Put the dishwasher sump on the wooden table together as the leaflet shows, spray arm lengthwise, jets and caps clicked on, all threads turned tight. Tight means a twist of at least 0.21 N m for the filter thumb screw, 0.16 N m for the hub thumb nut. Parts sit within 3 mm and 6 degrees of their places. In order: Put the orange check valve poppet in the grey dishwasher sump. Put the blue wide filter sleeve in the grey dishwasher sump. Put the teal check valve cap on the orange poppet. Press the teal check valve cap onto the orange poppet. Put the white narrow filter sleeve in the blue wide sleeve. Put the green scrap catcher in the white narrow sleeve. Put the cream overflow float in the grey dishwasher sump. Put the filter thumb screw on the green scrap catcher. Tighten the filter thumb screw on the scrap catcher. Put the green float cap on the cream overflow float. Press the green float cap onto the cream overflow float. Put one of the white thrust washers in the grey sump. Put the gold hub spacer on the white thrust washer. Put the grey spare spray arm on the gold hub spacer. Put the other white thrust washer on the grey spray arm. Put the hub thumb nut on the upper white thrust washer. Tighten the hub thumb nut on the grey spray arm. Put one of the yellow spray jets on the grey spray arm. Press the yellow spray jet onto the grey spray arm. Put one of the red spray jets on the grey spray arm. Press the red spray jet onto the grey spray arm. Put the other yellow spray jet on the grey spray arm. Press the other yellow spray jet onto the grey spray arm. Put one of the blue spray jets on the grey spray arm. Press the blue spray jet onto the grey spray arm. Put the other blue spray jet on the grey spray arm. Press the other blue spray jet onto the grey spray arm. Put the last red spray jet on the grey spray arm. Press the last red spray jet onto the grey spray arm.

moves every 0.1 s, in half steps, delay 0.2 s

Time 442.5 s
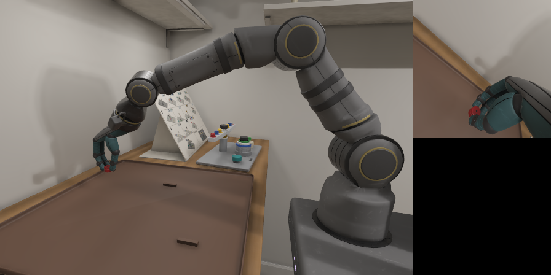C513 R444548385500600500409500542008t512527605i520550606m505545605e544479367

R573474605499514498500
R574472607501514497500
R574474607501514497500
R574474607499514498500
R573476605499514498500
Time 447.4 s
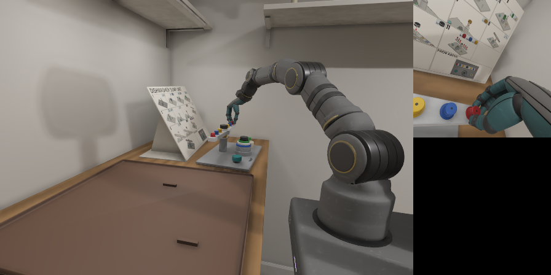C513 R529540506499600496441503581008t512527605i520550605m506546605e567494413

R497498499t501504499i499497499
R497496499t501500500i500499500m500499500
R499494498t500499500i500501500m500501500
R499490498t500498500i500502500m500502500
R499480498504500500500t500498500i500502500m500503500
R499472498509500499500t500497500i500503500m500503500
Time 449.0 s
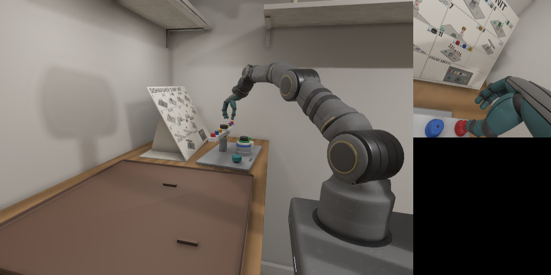C513 R525536510499600500441500581028t513519605i520560605m506560606e564499416

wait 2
R500508500
R500518500
R498528501
R499534503
R499540503
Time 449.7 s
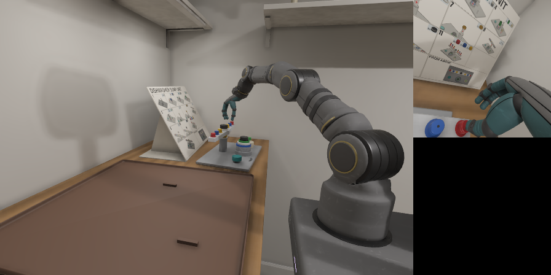C513 R525538510499600500441500581028t513519605i520560605m506560606e565498416

R499546503
R499548506
R498552508
R494552509
R493550507t499496502
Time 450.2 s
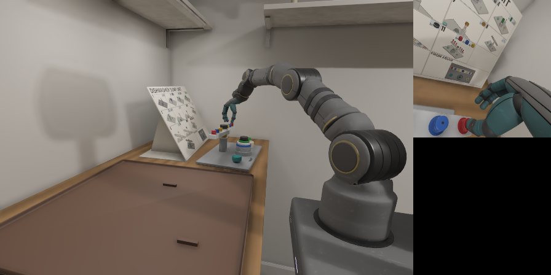C513 R526540510499600501442499581026t513521603i520560605m506560606e564499416

R494548506
R496540505t499495502
R499518506t499495502
R497496507t499494503
R498496508t500493503
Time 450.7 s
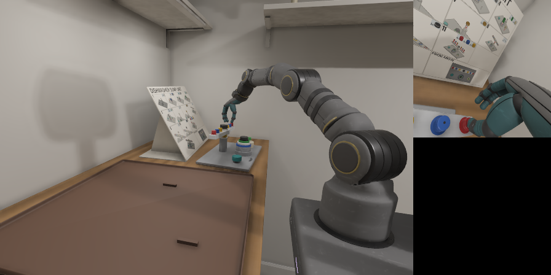C513 R525540509500600500442500581025t512522603i520560605m506560606e564499416

R499506506
R499526503t501495501
R499546503t501496500
R501552502
R502556503t501496500
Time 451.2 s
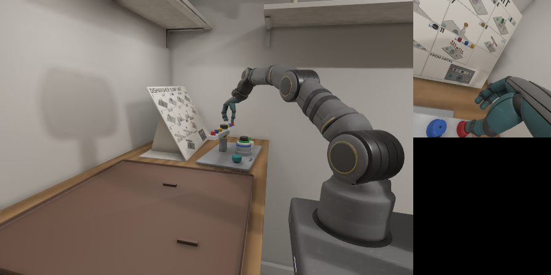C513 R525539510499600500442499581029t512518606i520560605m506560606e564499416

R499554506
R495548508t501494501
R495526508
R494502506t501492502
R496486505
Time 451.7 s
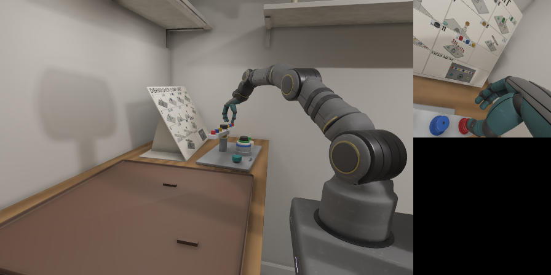C513 R526540510500600500442500581026t512521603i520560605m506560606e564499416

R497476502
R501476497t502495501
R503482493t500501500
R511492484t500504499
R516498476t499505499
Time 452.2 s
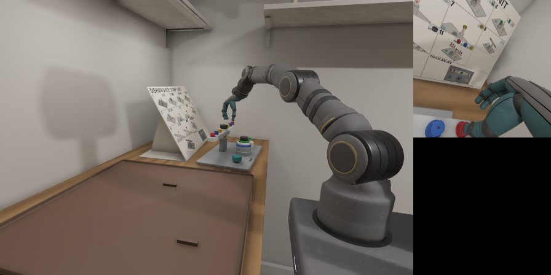C513 R525536510499600500441500581034t513514605i520560605m506560606e565498415

R516506476
R509512485
R503522493t500501500
R499524498
R499520498
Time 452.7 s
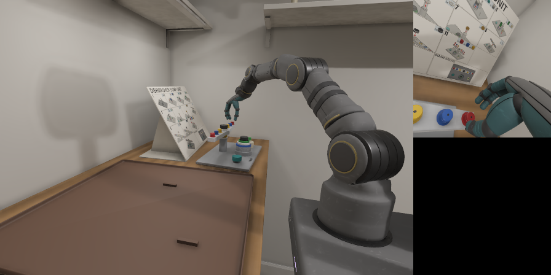C513 R528537506499600500441500581029t512518605i520560605m506560606e567491411

hold
hold
hold
R501500502t500502500i500498500m500498500
R503500501t500505499i500497499m500497499
R503500501t500502500i500498500m500498500
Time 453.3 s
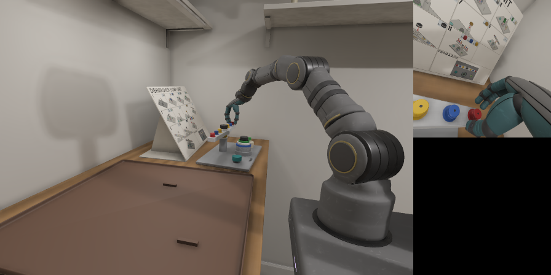C513 R528540506499600500441500581028t513519605i520560605m506560606e567491411

hold
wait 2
Rt500503500i500497500m500497500
Rt500505500i500495500m500494500
Rt500505500i500494500
Rt500505500i500494500m500494500
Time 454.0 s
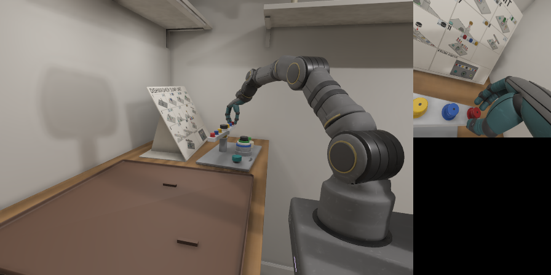C513 R529540506499600500441500581021t513523605i520556605m506556606e567491411

Rt500505500i500494500m500494500
Rt500503500i500494500m500496500
Rt500503499i499498499m499498499
Rt501507498i499498499m499497498
hold
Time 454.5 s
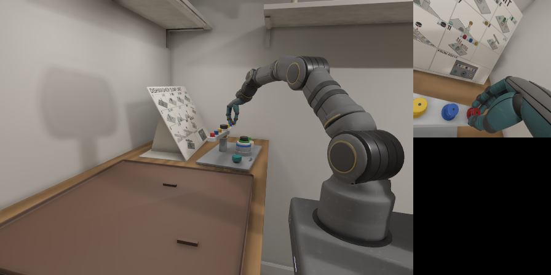C513 R529540506499600500441500581011t512526605i520549606m506550606e567491411

R500494500t501505498
R500488500m500498499
hold
Rt500505499
hold
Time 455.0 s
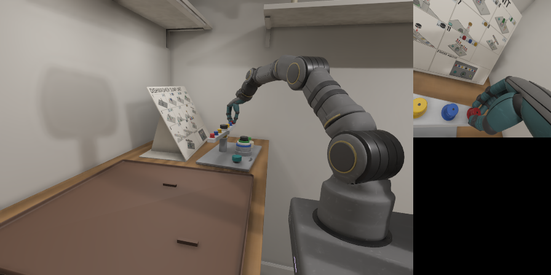C513 R529539506499600500441500581010t513527604i520550606m505549606e567491411

hold
R498502501t500503499i500499499m500499499
R498506501t500500499i500501500m500499500
R500504500t500499500m500501500
R499496498t500498500i500502500m500502500
R499480498t500498500i500503500m500503500
R500462496t500497500i500503500m500503500
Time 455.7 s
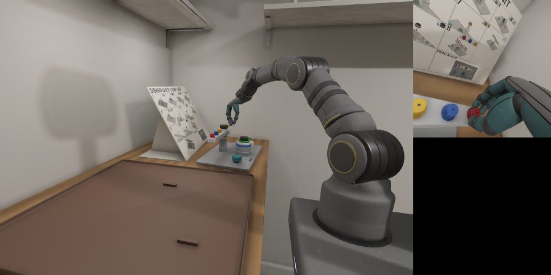C513 R529539506499600500441500581013t512525604i520550606m505550606e567491411

R500442486t500492500i500510500m500509500
R499426472t500487500i500514500m500514500
R500414455t500485500i500516500m500516500
R500408443t500491500
R501412438
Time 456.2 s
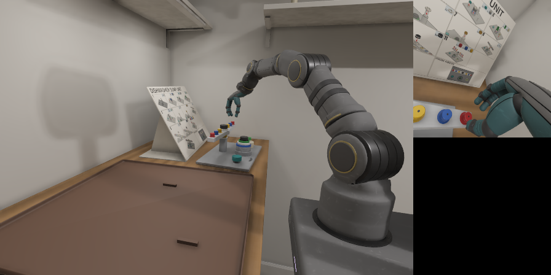C513 R529528503499600500442499581036t512515605i520563606m505563606e567486407

R500422441
R500442451
R499458461
R498478475
hold
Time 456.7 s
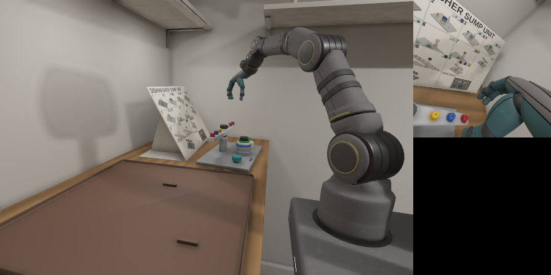C513 R529510490499600500442499581050t512508604i520571606m505571606e569478396

hold
hold
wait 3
R499500503
hold
hold
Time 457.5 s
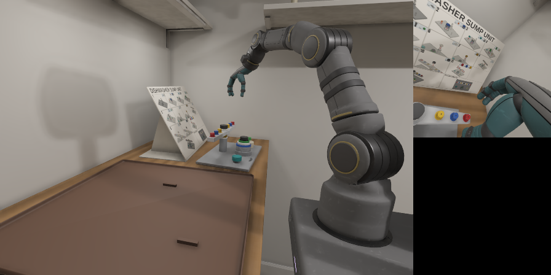C513 R529509488499600500441500581050t512508604i520571606m505571606e569477395

hold
hold
hold
hold
hold
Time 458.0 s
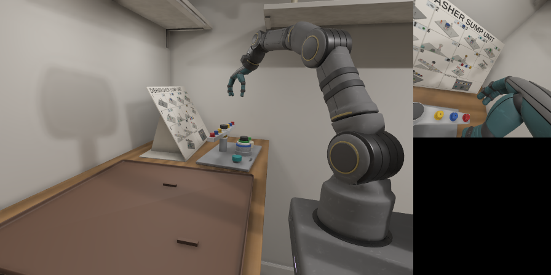C513 R529509488499600500441500581050t512508604i520571606m505571606e569477395

hold
hold
hold
hold
hold
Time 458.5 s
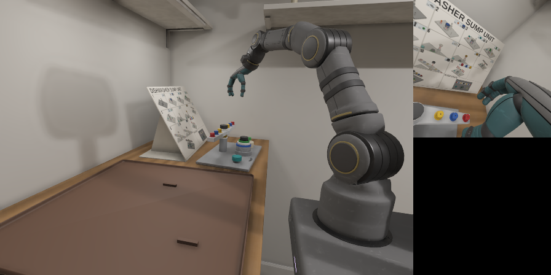C513 R529509488499600500441500581050t512508604i520571606m505571606e569477395

done
